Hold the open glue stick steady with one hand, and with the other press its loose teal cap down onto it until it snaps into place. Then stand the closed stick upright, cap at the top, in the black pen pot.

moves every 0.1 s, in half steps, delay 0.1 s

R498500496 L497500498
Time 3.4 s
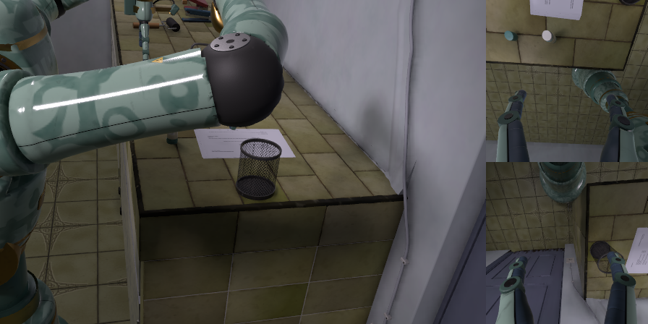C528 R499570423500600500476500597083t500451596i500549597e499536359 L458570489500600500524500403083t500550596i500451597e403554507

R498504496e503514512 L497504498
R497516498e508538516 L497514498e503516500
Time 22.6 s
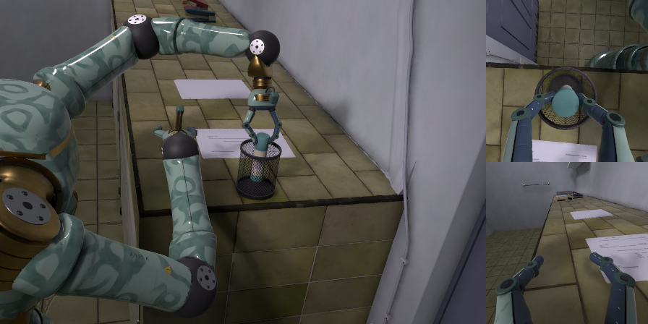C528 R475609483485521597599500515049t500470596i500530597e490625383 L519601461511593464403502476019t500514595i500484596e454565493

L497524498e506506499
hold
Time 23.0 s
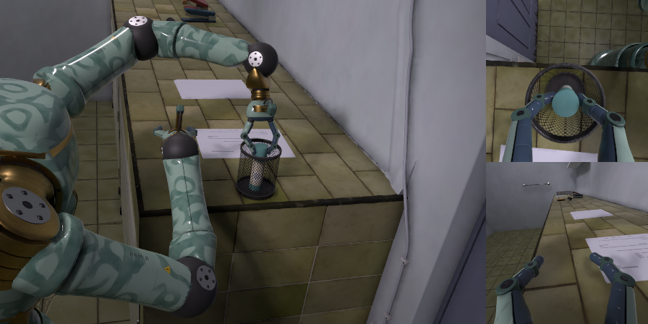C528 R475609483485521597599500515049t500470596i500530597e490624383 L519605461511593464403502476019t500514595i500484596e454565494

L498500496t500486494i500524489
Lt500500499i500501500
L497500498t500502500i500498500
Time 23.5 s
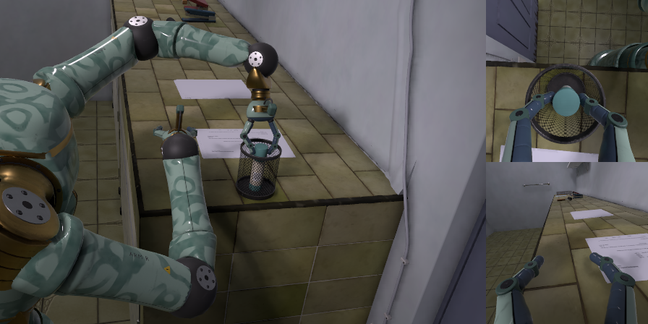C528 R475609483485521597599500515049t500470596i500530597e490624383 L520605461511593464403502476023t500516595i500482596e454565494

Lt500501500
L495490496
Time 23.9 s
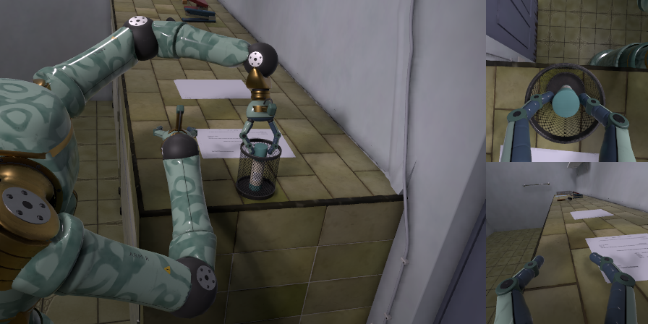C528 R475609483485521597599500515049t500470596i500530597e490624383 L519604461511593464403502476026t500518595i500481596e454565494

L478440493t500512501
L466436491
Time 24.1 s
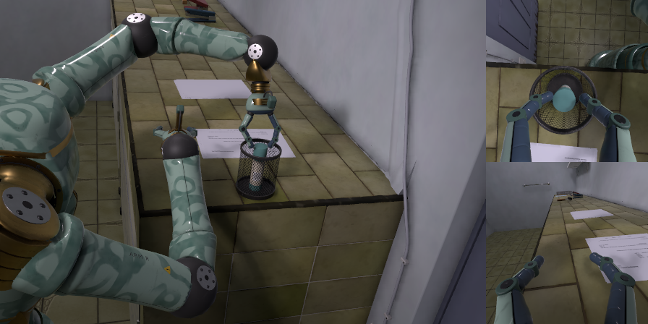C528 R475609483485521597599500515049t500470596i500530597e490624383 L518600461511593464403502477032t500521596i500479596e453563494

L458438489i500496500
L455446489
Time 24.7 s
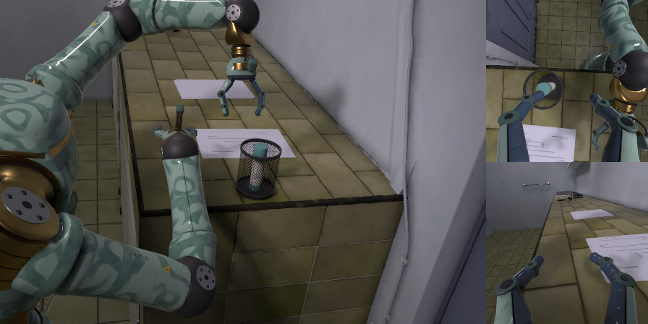C528 R475609483485521597599500515049t500470596i500530597e490624383 L508584459511593464403502476049t500530596i500470597e445557495

hold
hold
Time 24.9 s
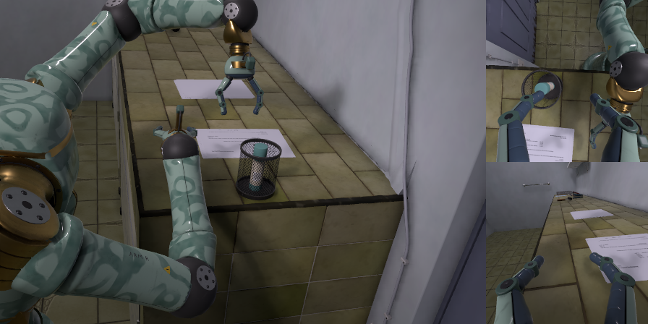C528 R475609483485521597599500515049t500470596i500530597e490624383 L507584459511593464403502476050t500531596i500470597e444557495

hold
hold
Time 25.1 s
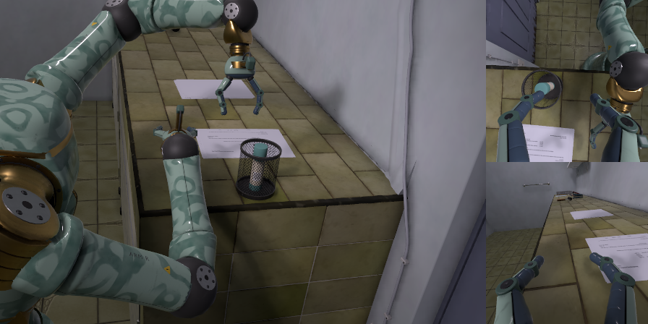C528 R475609483485521597599500515049t500470596i500530597e490624383 L507584459511592464403502476050t500531596i500470597e444557495

hold
hold
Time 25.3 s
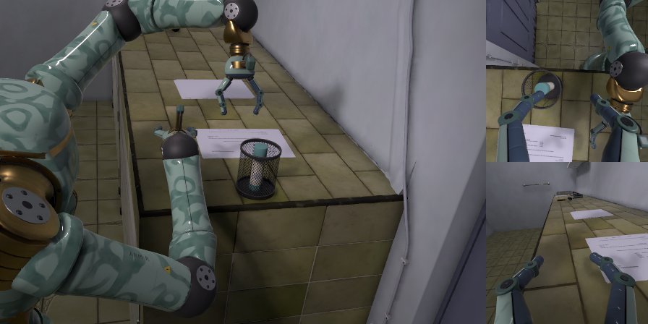C528 R475609483485521597599500515049t500470596i500530597e490624383 L507584459511592464403502476050t500531596i500470597e444557495

hold
hold
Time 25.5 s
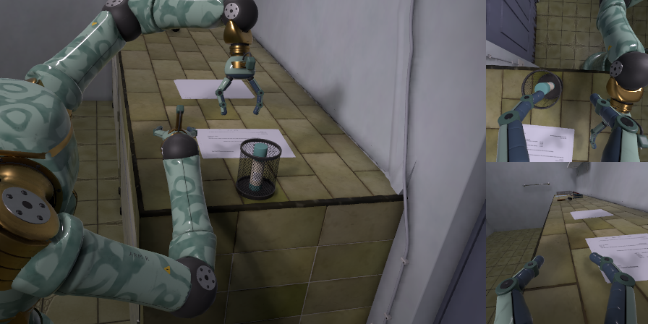C528 R475609483485521597599500515049t500470596i500530597e490624383 L507584459511593464403502476050t500531596i500470597e444557495

done
